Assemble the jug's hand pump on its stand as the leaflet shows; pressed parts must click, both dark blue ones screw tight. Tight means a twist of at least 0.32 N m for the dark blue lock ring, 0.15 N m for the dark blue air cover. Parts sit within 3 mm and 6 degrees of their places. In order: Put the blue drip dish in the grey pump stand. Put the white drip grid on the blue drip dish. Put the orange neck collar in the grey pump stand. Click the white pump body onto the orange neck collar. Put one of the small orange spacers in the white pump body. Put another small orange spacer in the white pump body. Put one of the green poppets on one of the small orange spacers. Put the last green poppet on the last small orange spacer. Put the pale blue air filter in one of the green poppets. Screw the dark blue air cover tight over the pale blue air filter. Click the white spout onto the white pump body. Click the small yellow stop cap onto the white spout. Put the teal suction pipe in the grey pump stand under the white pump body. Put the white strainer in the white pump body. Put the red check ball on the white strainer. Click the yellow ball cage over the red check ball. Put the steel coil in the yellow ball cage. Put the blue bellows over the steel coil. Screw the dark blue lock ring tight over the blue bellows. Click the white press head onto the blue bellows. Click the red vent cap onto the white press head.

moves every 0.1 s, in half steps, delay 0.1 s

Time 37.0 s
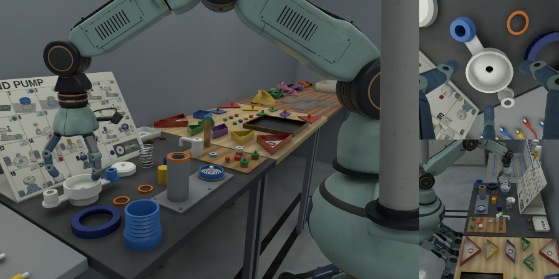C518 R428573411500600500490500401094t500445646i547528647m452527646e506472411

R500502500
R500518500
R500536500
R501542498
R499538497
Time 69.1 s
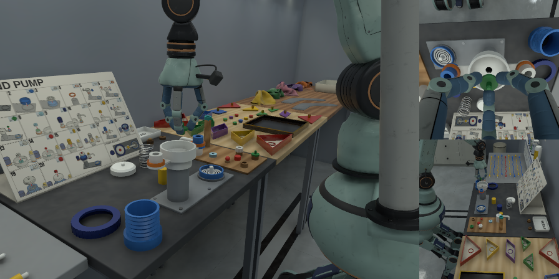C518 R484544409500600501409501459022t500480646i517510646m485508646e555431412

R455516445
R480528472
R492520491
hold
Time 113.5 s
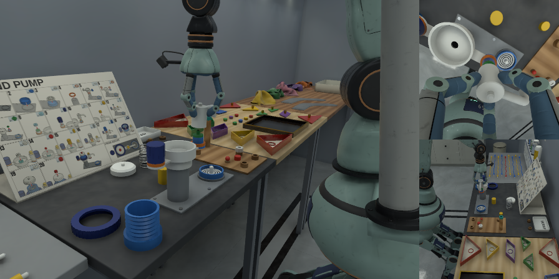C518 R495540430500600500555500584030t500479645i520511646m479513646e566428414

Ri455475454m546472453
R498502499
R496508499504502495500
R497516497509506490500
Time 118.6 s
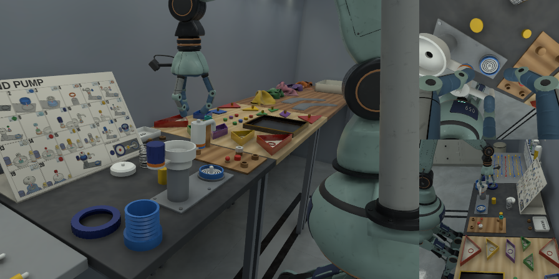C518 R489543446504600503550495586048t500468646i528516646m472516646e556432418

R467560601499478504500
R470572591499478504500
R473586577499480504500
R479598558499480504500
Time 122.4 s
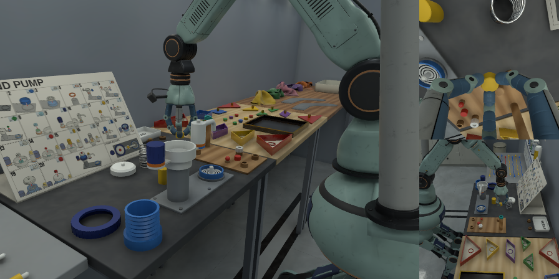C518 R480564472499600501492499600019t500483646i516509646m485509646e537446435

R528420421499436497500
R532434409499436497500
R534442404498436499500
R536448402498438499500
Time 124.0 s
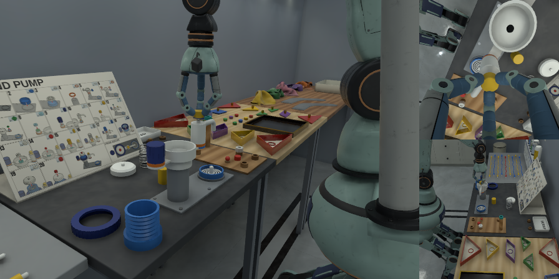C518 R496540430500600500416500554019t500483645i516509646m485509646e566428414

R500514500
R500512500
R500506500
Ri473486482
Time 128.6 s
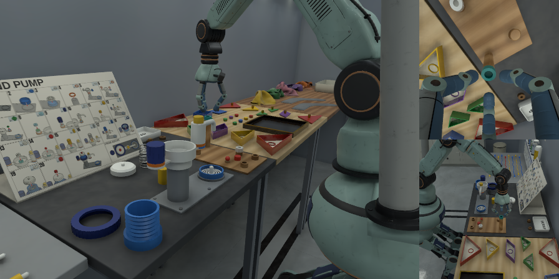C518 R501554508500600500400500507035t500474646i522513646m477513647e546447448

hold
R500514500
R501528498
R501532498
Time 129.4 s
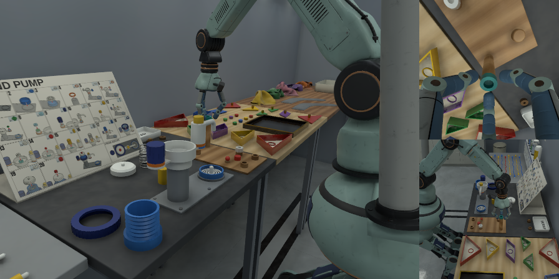C518 R501561508500600500400500507035t500474646i522513646m477513647e544450450

hold
Rt500504500i496498500m505497499
R500502500
Rt500504500i496498500m505498500
Rt500504500i496498500m504498500
Rt500504500i496498500m504498500
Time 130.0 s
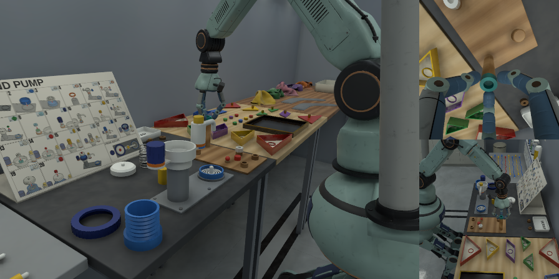C518 R501562508500600500400500507027t500478646i519511647m482510646e544450450

R500498500t500504500i496497500m504497500
R500488500t500501500i499499499m501499499
R500476500t500503498i495497497m505497497
R502462501t500507497i491495495m509495495
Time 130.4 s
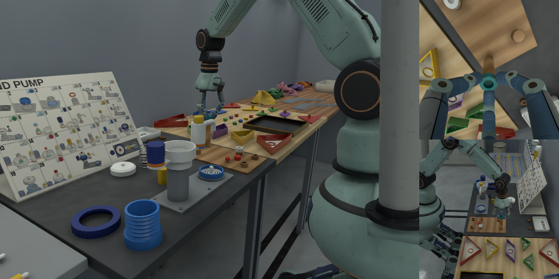C518 R501560508500600500400500507022t500480647i516509647m484509647e545449449

R502446501t500508496i489494494m511494494
R500422500i490494495m510494495
R498400499
R497398495
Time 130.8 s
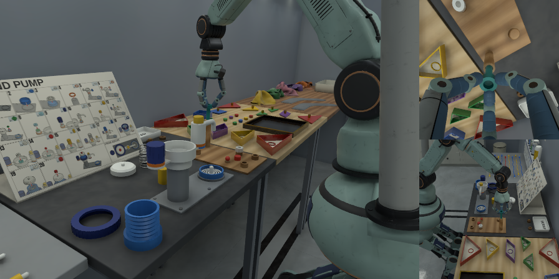C518 R501545508500600500400500507020t500481646i515509646m485509646e549443444

R496410486
R492430455500496500500
R486450422500492500500
R481464397499486497500
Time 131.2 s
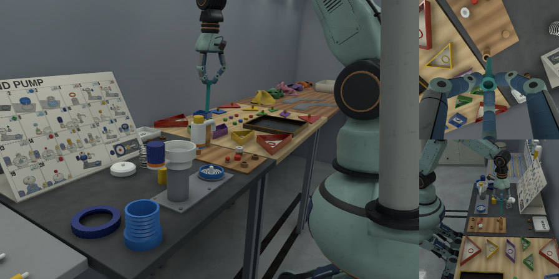C518 R500529503499600500400499506020t500481646i515509646m485509646e552439438

R481472386499482497500
R478478381498480499500
R479480384497480501500
R478478381497478501500
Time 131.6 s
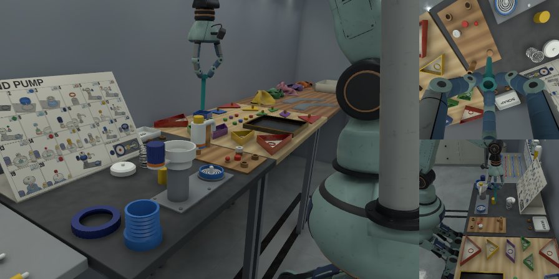C518 R496522479500600501400500494020t500481646i515509646m485509646e558432424

R478478381500478500500
R477480383498480499500
R478480381498480499500t500508497m508493496
R478480381498480499500
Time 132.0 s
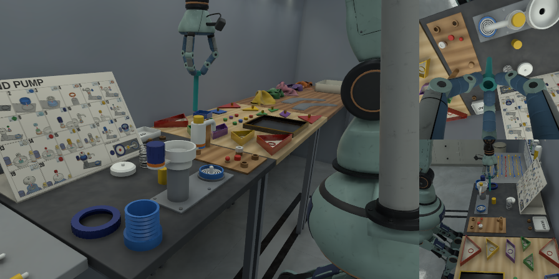C518 R491517453500600501403500478020t500481646i515509646m485509646e566428416

R477482383497478501500
R477498383497478501500
R480518388498480499500
R483552412498484499500
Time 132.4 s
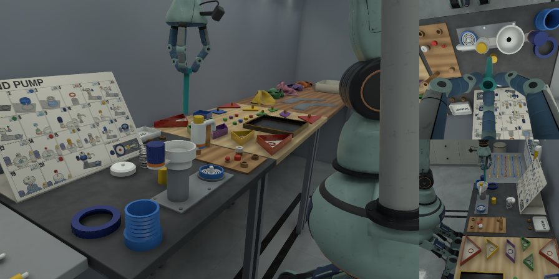C518 R487514427500600501407500462020t500481646i515509646m485508646e570427413

R488578441497488501500
R493572470
R497550491498498499500
R501526498i492494496m509494495
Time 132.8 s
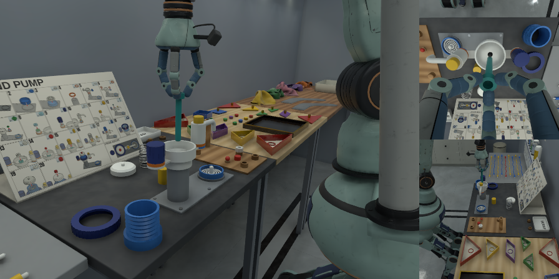C518 R484527413500600501411500454020t500481646i515509646m484508646e564429412

hold
hold
hold
R498510499501500498500
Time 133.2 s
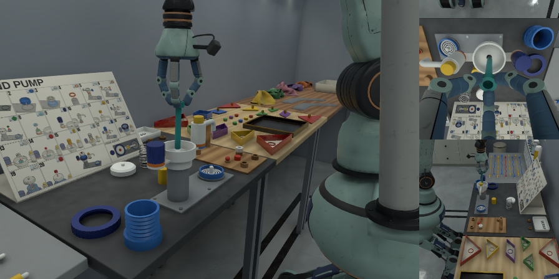C518 R484531413500600500411500454020t500481646i515509646m485508646e562429412

R496520499501500496500
R498522499
R500520500
R500530500
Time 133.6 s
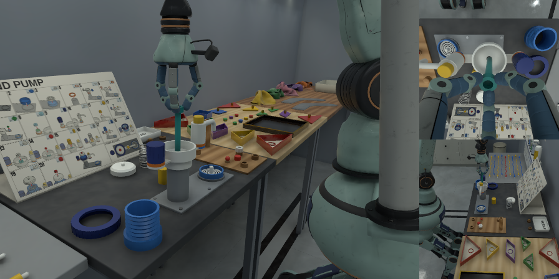C518 R484534413502600501411502454020t500481646i515508646m485508646e559430412

R500544500
R500556500
R500566500
R500568500
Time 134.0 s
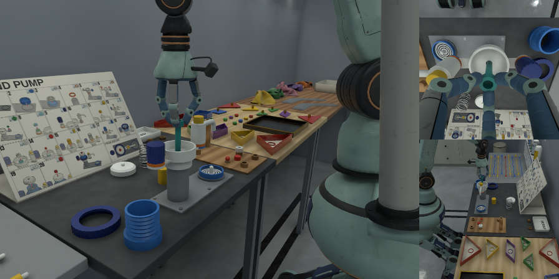C518 R484543413502600501411502454020t500481646i515508646m485508646e555431413

R500564500
R500548500
R500528500
R500512500
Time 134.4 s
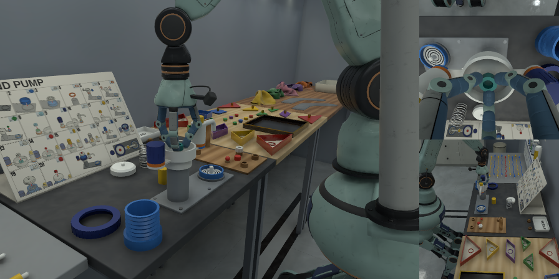C518 R484557413502600501411503454020t500481646i515508646m485508646e546435413

hold
hold
Rt500505498i496497498m504497498
Rt500501500i500501500m500500501
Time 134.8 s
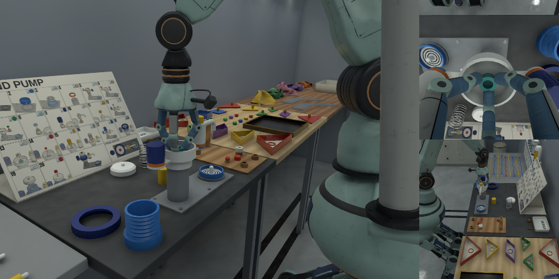C518 R484558413502600501411502454020t500481646i515508646m485508646e546435413

Rt500498500i502501500m498501500
Rt500496500i504502500m496502500
Rt500496499i504502500
hold
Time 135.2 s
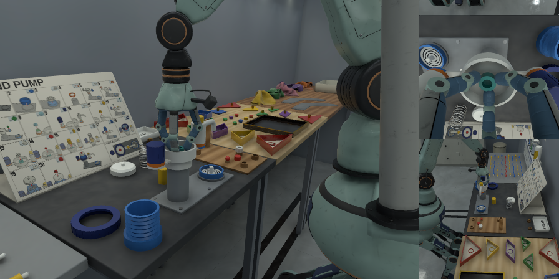C518 R484558413501600501411502454023t500477647i515509645m485509645e546435413

Rt500499500i505503501m495503501
Ri506503502m494503501
R500492500t500501500i507503502m493503501
R500474500i508504502m493503502
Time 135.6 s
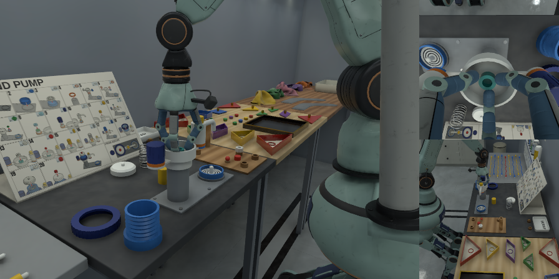C518 R484558413502600501411502454026t500475646i516509645m483510645e546435413

R500452500
R501428503503498499500t500499500i501501500m499501500
R510414516501496498500i499500500m501501500
R523410539500494500500
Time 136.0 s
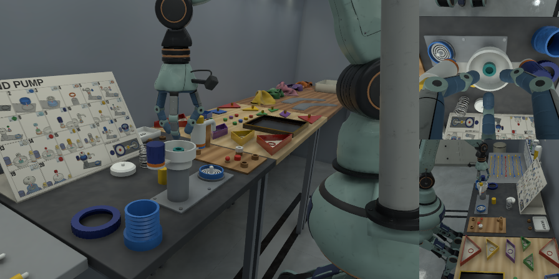C518 R484545413502600502412503453034t500476646i523513646m478512646e552432413

R540432566500492500500
R552474586498490499500
R556510598498490499500
R559530602500490500500
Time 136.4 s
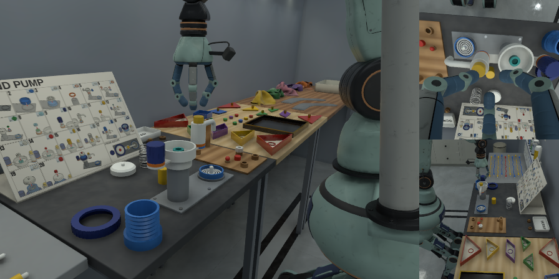C518 R494534429501600500415501447034t500475646i522512646m479513646e566428413

R560536600502490501500m499500500
R560538600502488501500
R560540600501488498500
R559542602501490498500
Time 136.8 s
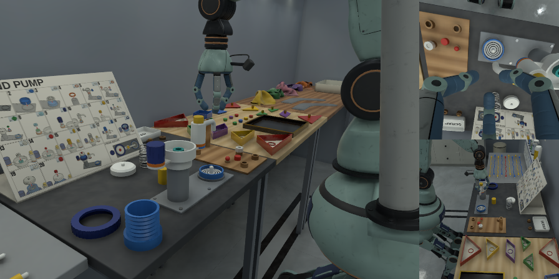C518 R507542451500600500420500440034t500475646i522512646m478513646e568428415

R559542602502490501500
R560542600502490501500
R559552597503490499500
R553564589503490499500
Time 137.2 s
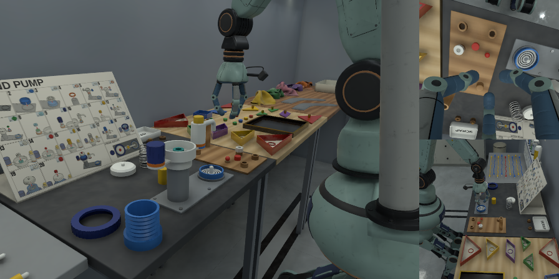C518 R520551474500600499425500434034t500475646i522512646m478513646e563430422

R543580575502490501500
R531592554502492501500
R519588532
R508568513503498499500
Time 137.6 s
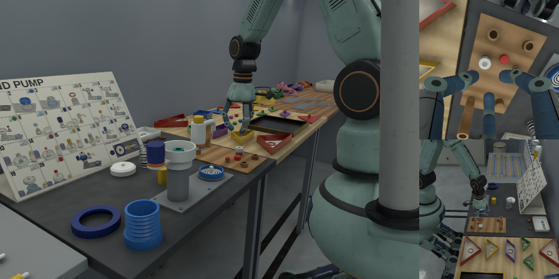C518 R528569488500600499429499429034t500475646i522512646m478513646e556437438

R503540503
R501516498
R501504498500500500500
hold
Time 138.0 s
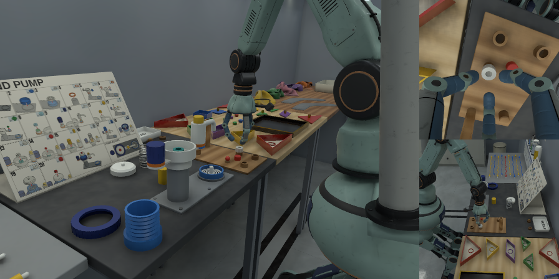C518 R529576489500600500430500429034t500475646i522512646m478513646e552442444

hold
R500516500
R502530501
R502534501
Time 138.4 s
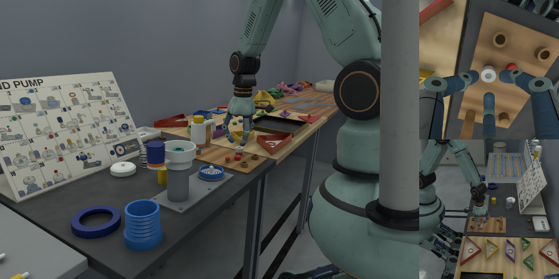C518 R529578489500600500430500429034t500475646i522512646m478513646e552443445

R502532501
R500518500
hold
hold
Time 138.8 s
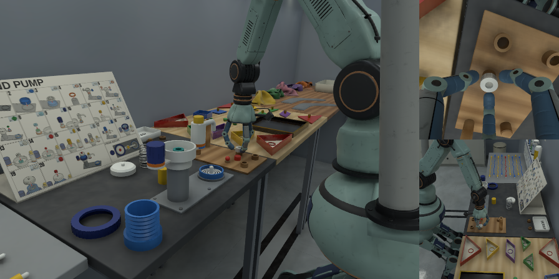C518 R529584489500600500430500429034t500475646i522512646m478513646e549446449

R500500500t500504500i496498500m504498500
R500502500
Rt500504500i496498500
Rt500504500i496498500m504498500
Rt500504500i496498500
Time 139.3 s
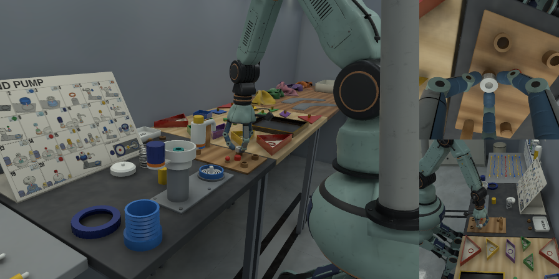C518 R529584489500600500430500429026t500479646i518510646m482511646e549446449

R500498500t500504500i496498500m504498500
R500490500t500503499i496497498m504497498
R500478500t500508496i488493493m512493493
R500462500t500514492i481489488m519489488
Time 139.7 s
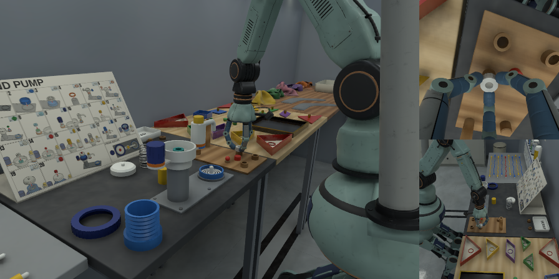C518 R529582489500600500430500429022t500481647i516509647m483510647e550446449

R499448497t500515492i481489488m519489488
R494424492500502500500i482490489m519490489
R489404482500506500500
R478402463500508500500
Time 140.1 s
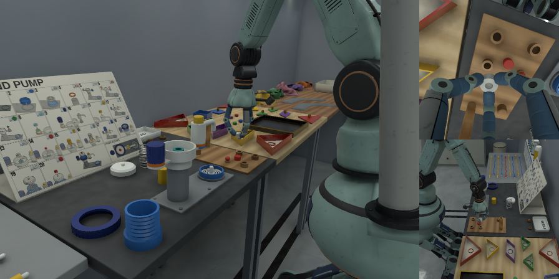C518 R528568488500600500429500430019t500483645i515508645m484509646e554439441

R466406443498508499500i482491489
R455424426498510499500
R448442414500510500500
R445454406500510500500
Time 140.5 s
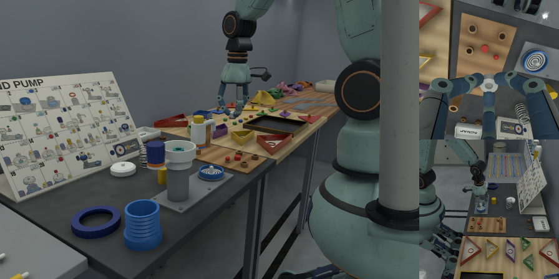C518 R520549474500600501424501435019t500483645i515508645m484509646e562431424

R441460403497510501500
R440464400497510501500
R440464400498510499500
R440464400498510499500i481492490
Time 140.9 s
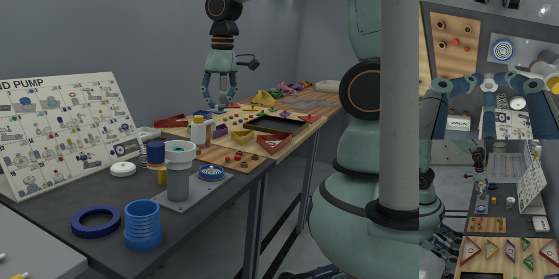C518 R508540453500600501419501441019t500483645i515508645m484509646e568428415

R440464400497510501500
R439466402497510501500
R438472402497510501500
R439498402497510501500
